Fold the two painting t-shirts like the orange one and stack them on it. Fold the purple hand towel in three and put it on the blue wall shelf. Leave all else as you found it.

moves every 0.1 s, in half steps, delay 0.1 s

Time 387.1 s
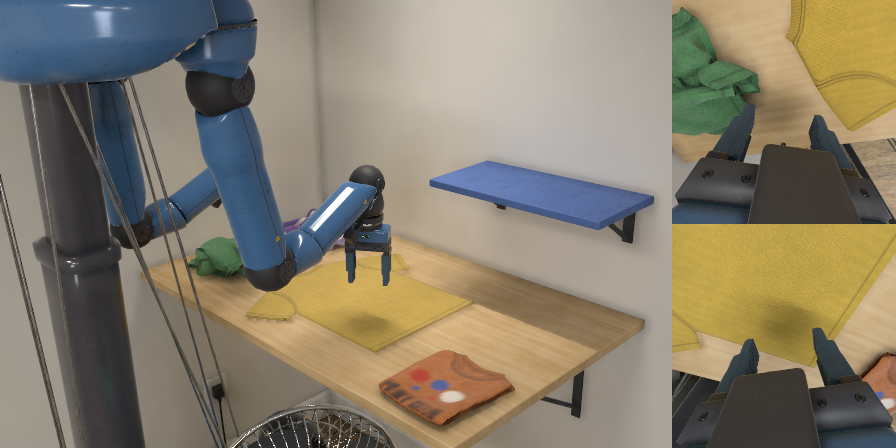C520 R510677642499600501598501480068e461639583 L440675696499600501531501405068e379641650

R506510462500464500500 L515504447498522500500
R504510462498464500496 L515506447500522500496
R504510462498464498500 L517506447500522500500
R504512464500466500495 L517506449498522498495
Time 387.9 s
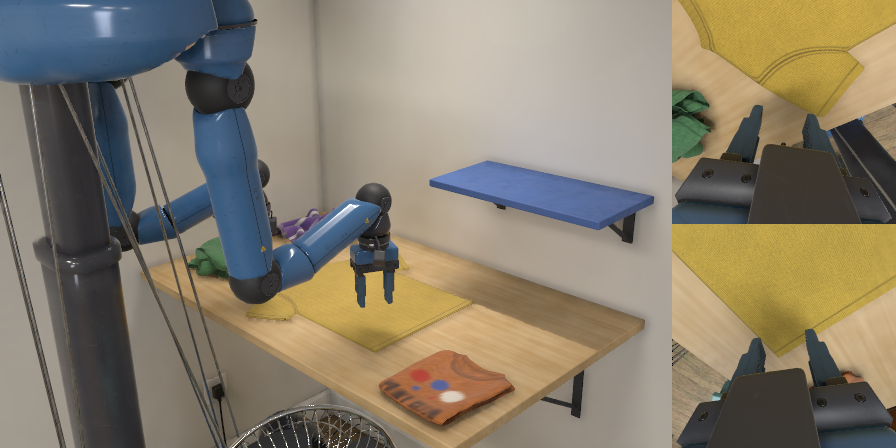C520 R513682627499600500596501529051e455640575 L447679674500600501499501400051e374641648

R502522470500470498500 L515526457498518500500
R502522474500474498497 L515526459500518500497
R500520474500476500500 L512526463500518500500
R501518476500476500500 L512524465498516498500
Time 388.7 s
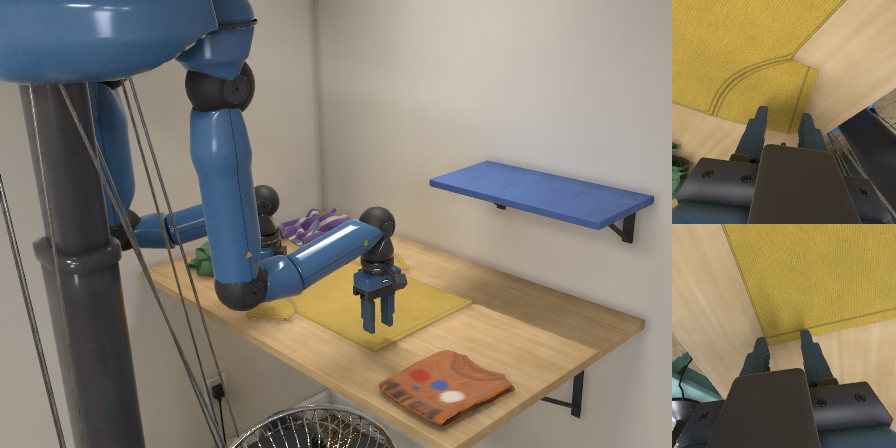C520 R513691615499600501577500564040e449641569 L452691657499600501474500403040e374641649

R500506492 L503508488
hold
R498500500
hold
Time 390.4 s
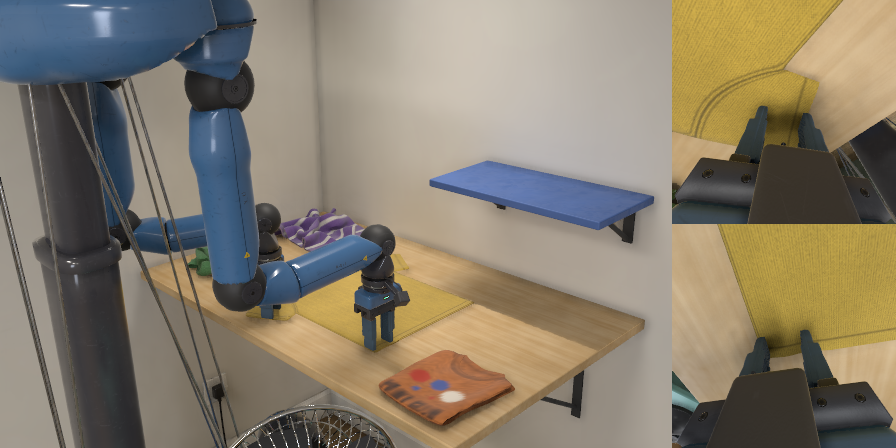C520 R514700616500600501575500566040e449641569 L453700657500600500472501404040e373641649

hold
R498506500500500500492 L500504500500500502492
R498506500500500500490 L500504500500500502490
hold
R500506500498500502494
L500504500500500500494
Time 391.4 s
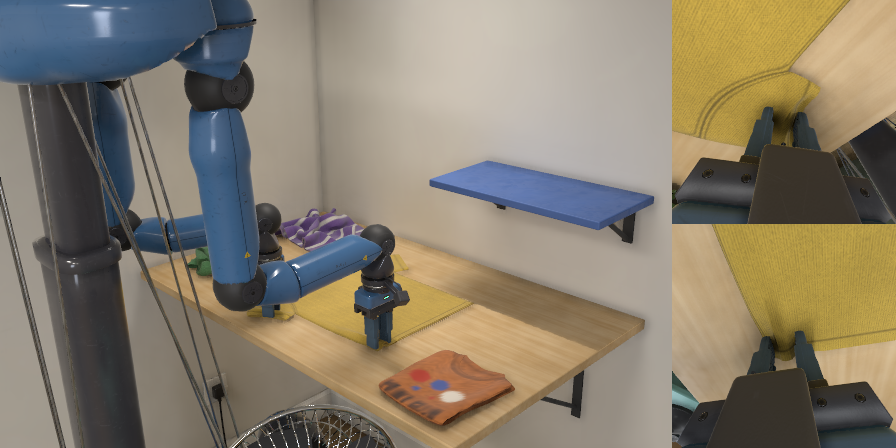C520 R514700616500600500575500566022e449641569 L453700657500600500472500404022e373641649

hold
R498506498500500500494 L498504500500500500494
hold
hold
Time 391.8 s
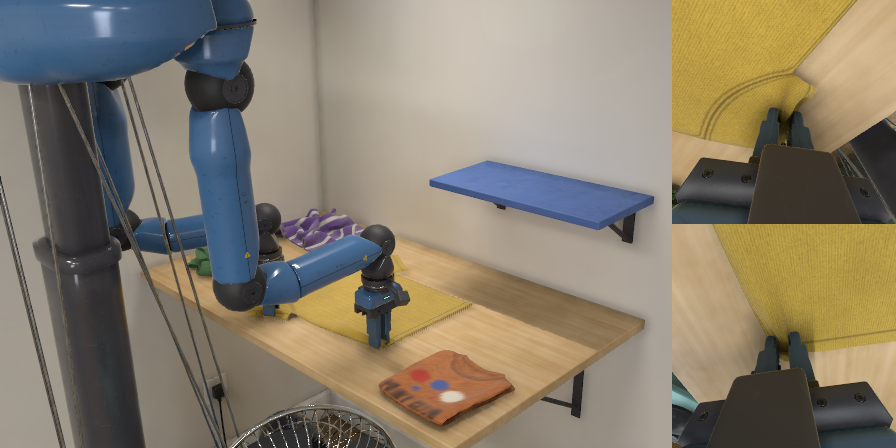C520 R514700616501600501575499567016e449641569 L453700657500600500472500404016e373641649

R498506500500500502494 L500504500500500502494
hold
hold
R498506500498500502497 L500504500500500500497
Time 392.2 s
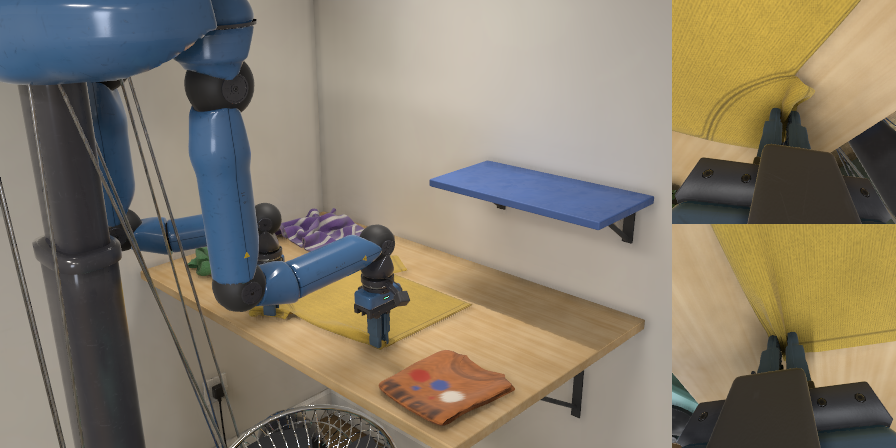C520 R514700616500600501575499567011e449641569 L453700657500600500472500404011e374641649

R498506500498500502497 L500504500500500500497
hold
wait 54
R498500500 L500498500
R498494498 L500492500
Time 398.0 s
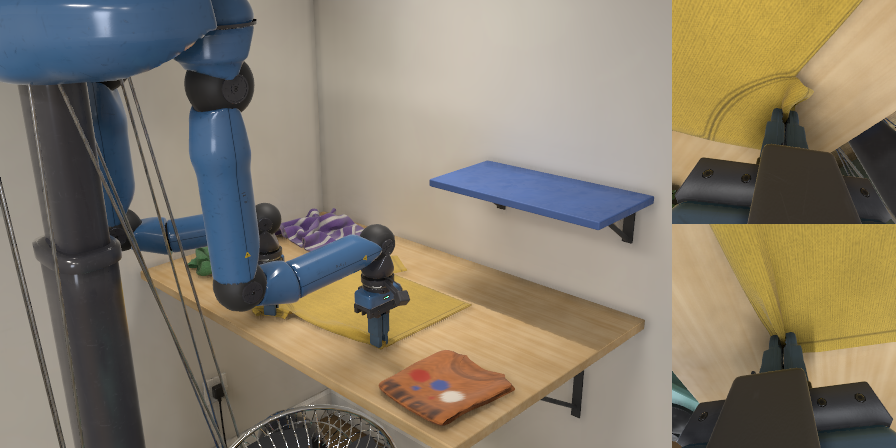C520 R514700616500600500575500567007e449641569 L453700657500600500472500404006e373641649

R500486500 L500486500500500500495
R500480500502500500495 L500480500
R500480500 L498480500
R498486500 L498484500
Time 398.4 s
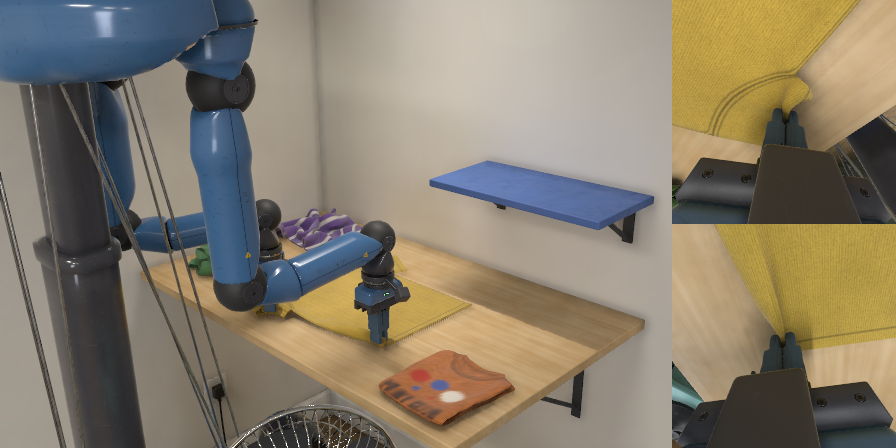C520 R514697616500600501575500567006e449641569 L453696657500600500472500404006e373641649

R500492500
hold
hold
hold
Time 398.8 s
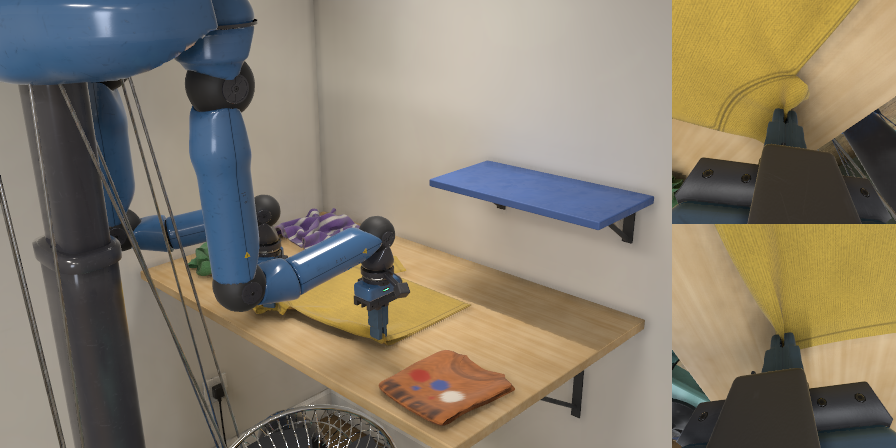C520 R514695615500600501575500567003e449641569 L453695657500600500472500404004e373641649

hold
hold
R492500496 L492500496
R485500489 L485500489
R477500485 L479500485
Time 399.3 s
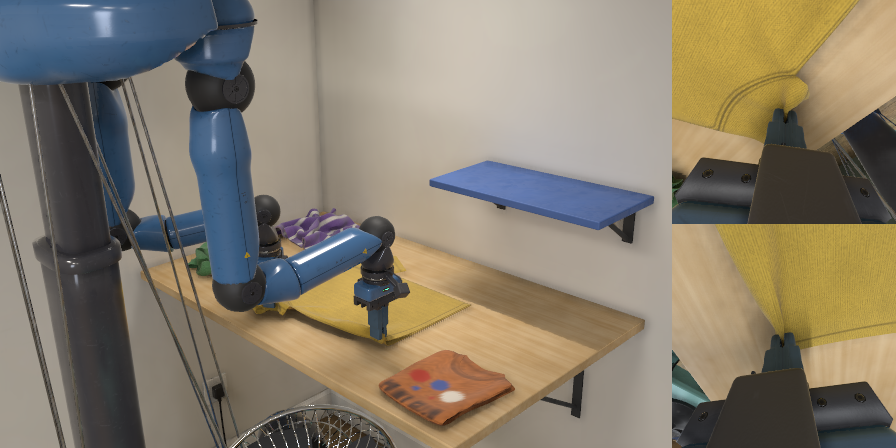C520 R513695615500600501575500567003e448641568 L452695657500600500472500404004e373641649

R473500480 L473502482
R469502478 L469502482
R469502478 L467502480
R467502478 L467502480
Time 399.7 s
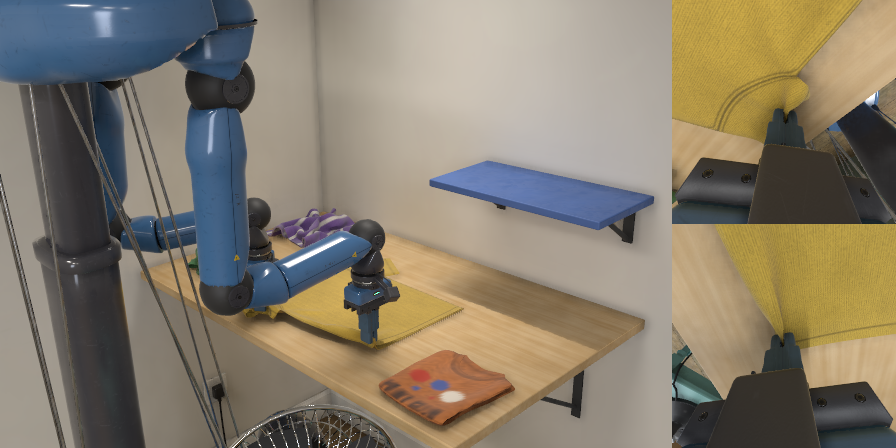C520 R507695611500600501575500567003e442641564 L447695653500600500472500404004e367640648

R467502476 L469502480
R469502478 L469502480
R473502480 L473500482
R479500483 L477500485
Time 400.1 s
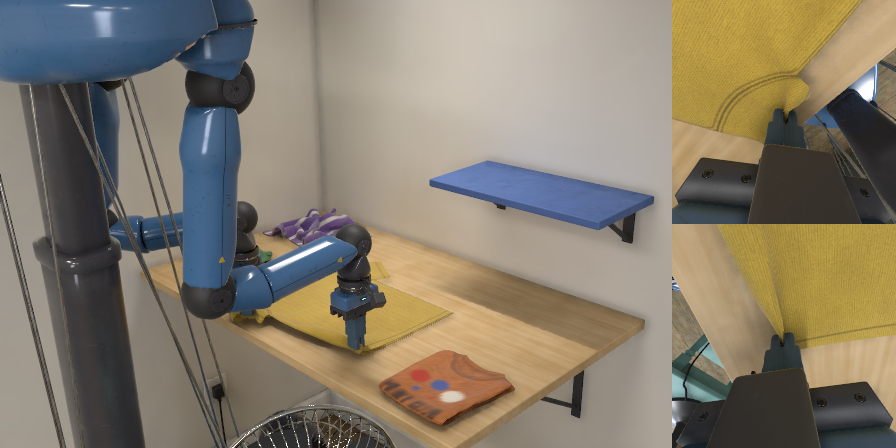C520 R500696606500600501575500567003e435639559 L440696649500600500472500404004e360639649

R483500487 L483500489
R490500493 L488502495
hold
hold
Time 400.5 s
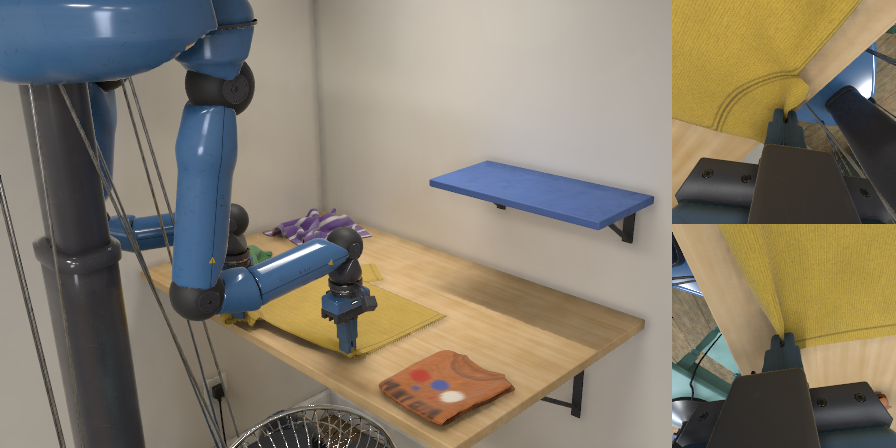C520 R497696603500600501575500567003e432639556 L436696646500600500472500404004e356638650

hold
hold
L502494500500504500500
R500498502 L504488502500506500500
R502496502 L506484504500506500500
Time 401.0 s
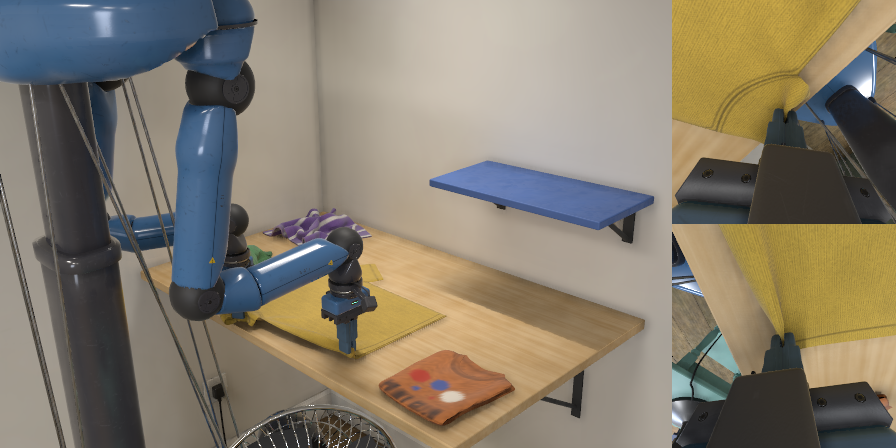C520 R497696603500600501575500567003e432639557 L436695646500600500470500405004e356638650

R502494502 L508482504500508500500
R502494502 L508480506500510500500
R504494502 L508480508500510500500
R504494502 L511480509500510500500
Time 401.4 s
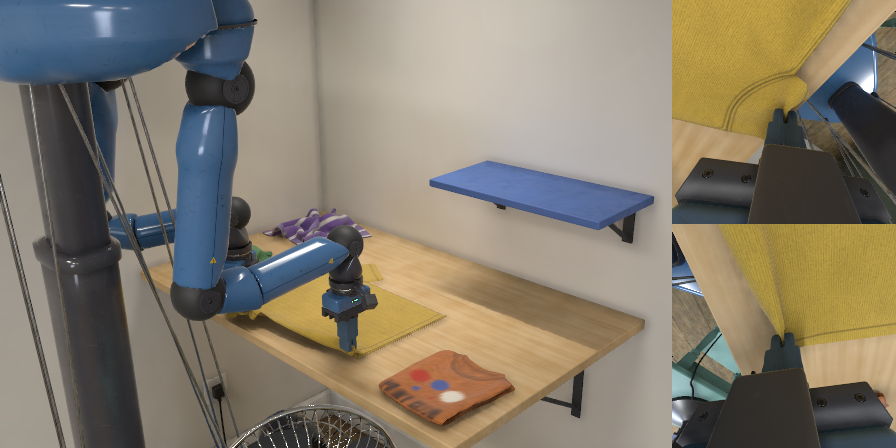C520 R497695604500600501575500567003e432639557 L437692647500600500465500406004e357639649

R504494502 L513480511502512502500
R504494504 L515480513502514500500
R506494504498500502500 L515480515500516500500
R506494504 L517480517500518500500
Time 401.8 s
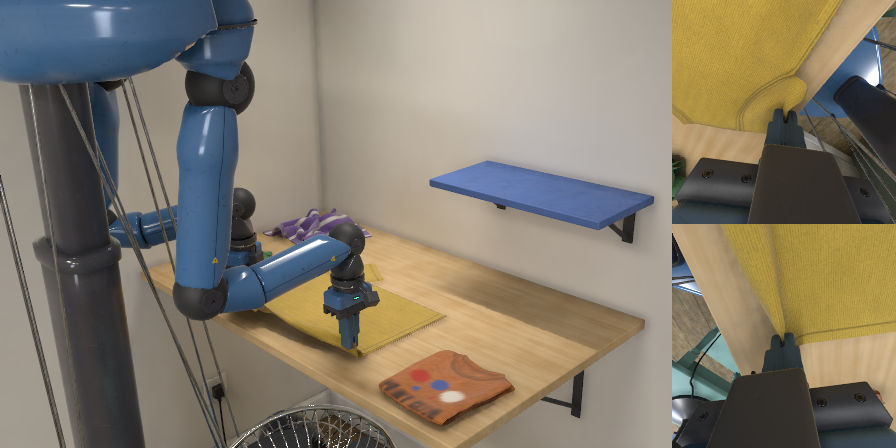C520 R498694604500600500575500567003e434639558 L441687650500600500455500411004e362640649

R506494504498500502500 L521480517500522500500
R506496506498500502500 L525480520500524500500
R508496506498500504500 L527480524500524500500
R508496506498500504500 L530484526500524500500
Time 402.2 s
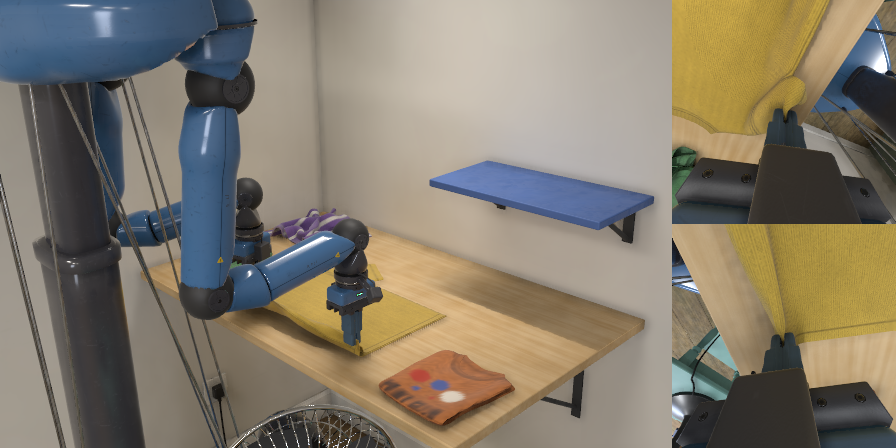C520 R499693606498600499575502567003e437640560 L445682655500600500441500419004e368640648

R509496509498500504500 L530488526500524500500
R509496509496500504500 L530492526500524502500
R508498508496500504500 L530496528500526504500
R508500506494500506500 L532504528498526504500
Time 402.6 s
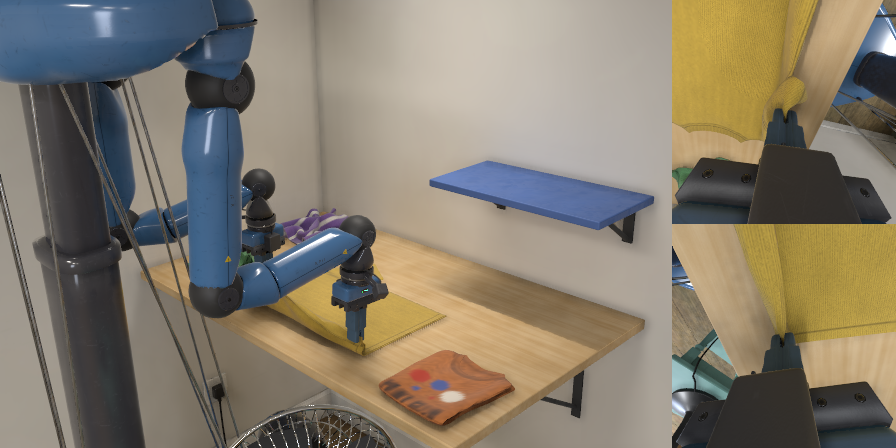C520 R501692607495600496575506566003e441640563 L452680660499600500427499432004e377641649

R510500507494500508500 L532508528496526506500
R509502509494500508500 L532510530496526506500
R509502509494500506500 L532512530498526506500
R509502509494500506500 L530516528498526506500
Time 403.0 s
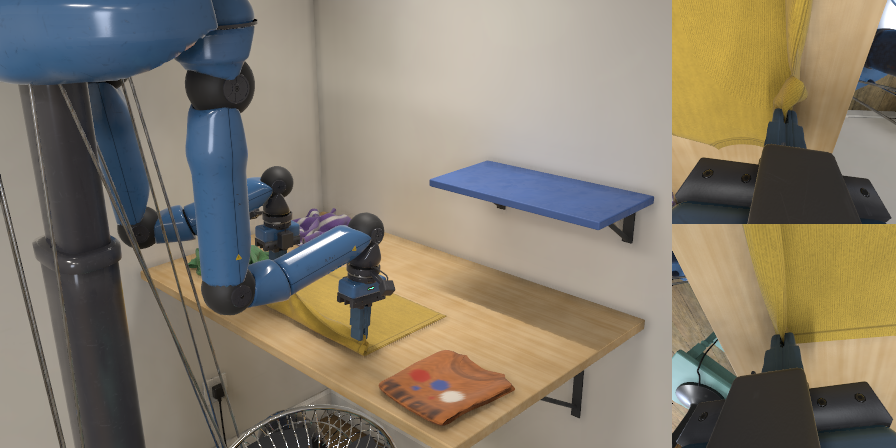C520 R503692609490599492574513566003e446641567 L459682667494600497415493448004e388640652

R510502507496500508500 L527516524496524508500
R510502507496500508500 L525514522495520512500
R508502506494500506500 L523516521495518516500
R508504506494500506500 L519518519495518516500
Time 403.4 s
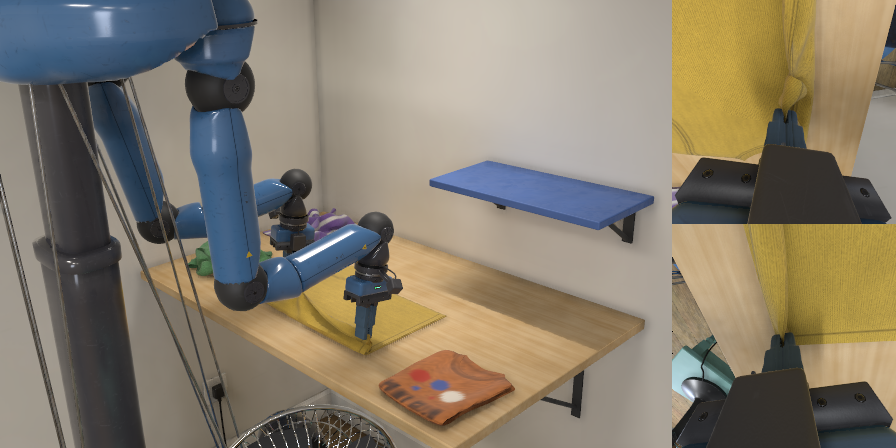C520 R505693611485598488573519565003e451641570 L465686672485599495408485463004e399638655

R508504506496500506500 L519518517495516516500
R506504506496500506500 L517518515495514516500
R506506506496500506500 L515518515497514514500
R506504504496500504500 L513518513497512512500
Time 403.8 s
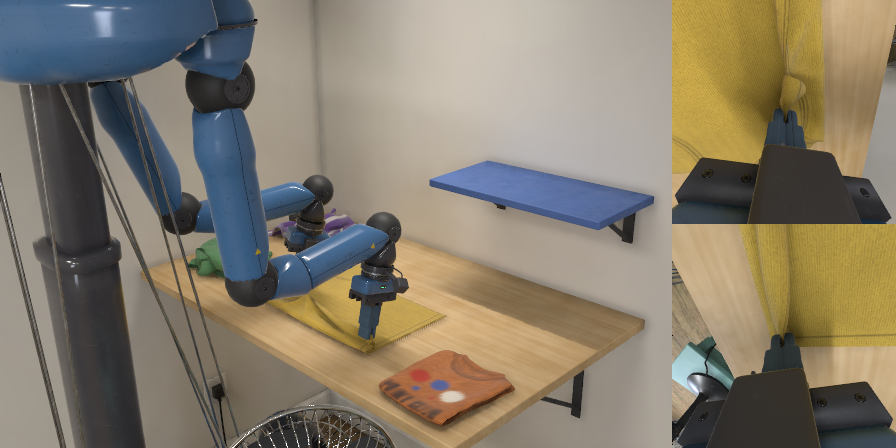C520 R507694612482597484572524565003e454640573 L469689676474596494407473474004e407635658

R506504504496500504500 L513516511497510512500
R504504504496500504500 L511514509497510510500
R504502504498500504500 L508510506498508508500
L504506504
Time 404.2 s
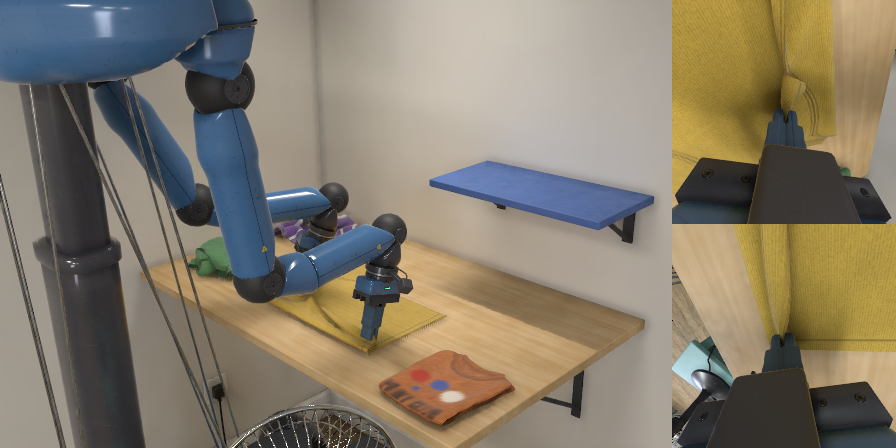C520 R508695613478596481571529564003e458640576 L472694678464593494408464483004e417631660

hold
hold
hold
hold
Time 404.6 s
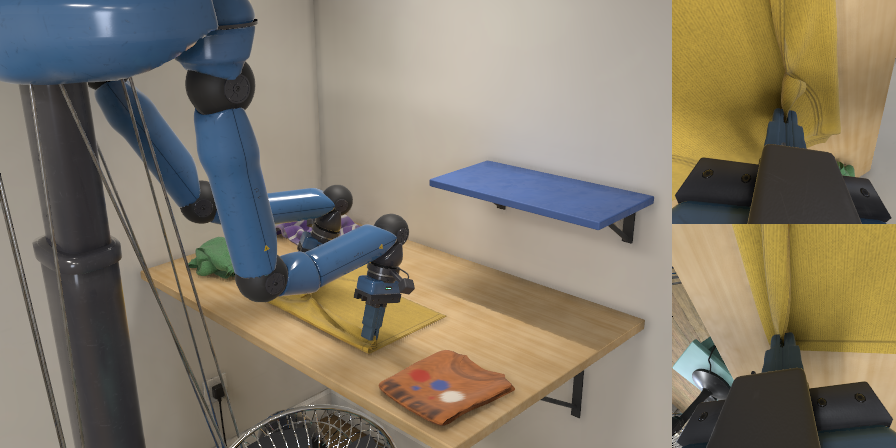C520 R508695614478596481571529564003e458640576 L472694679463593494409463484004e417631660

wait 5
R500500500
hold
hold
hold
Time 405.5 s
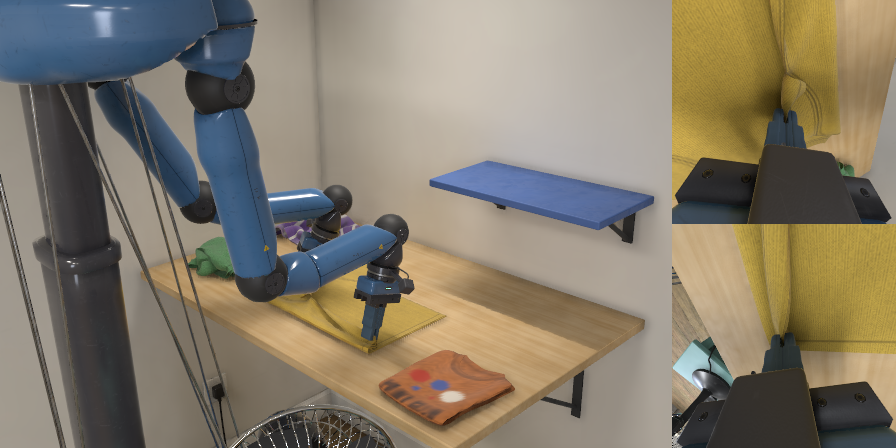C520 R508695614478596481571529564003e458640576 L472694679463593494409463484004e417631660

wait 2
R502500500500500498510 L502500500500502500510
R504500502 L506500500500502496500
R506500504502500498500 L508500502500500494500
R506500506504500496519 L508502502500500494519
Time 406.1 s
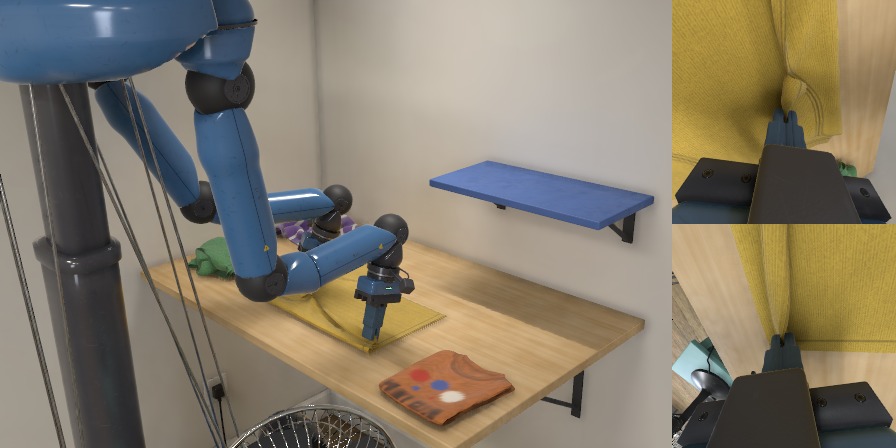C520 R509695614479596482572528564013e458640576 L473694679465594495408465484013e417631660

R508500506504500494500 L508502500500500492500
R508500506504500496508 L510500501500500492508
R506500506504500496500 L510500503500500492500
R506500506502500496506 L510500503502500492505
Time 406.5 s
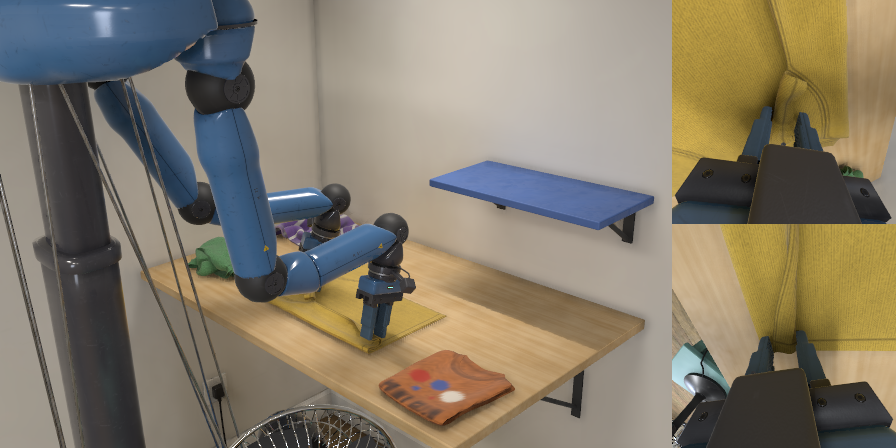C520 R510695615482597485572524565030e458640576 L475695679470595495406470484031e416631660

R506500506502500496500 L508502500502500494500
R506500504 L506502500500500496500
R502500502502500498500 L502500500
hold
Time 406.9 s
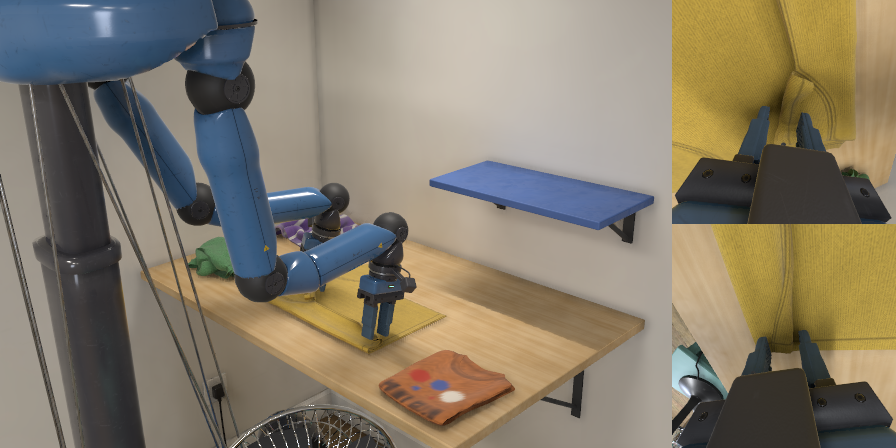C520 R512695617484598486573521565036e458640576 L477695680474596496405474484036e415632660

hold
hold
R504502502 L504502500
R508504504 L508506500
R509504509 L514504503
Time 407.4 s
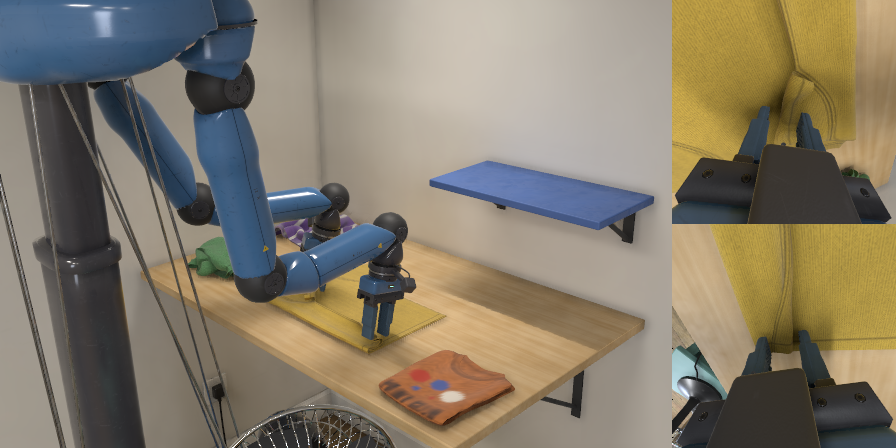C520 R512696617484598487573521565036e458640576 L477695680474596496405473484036e416631660

R511502511 L518502503
R515500513 L518500503
R517500515 L520500503
R517498515 L524498503
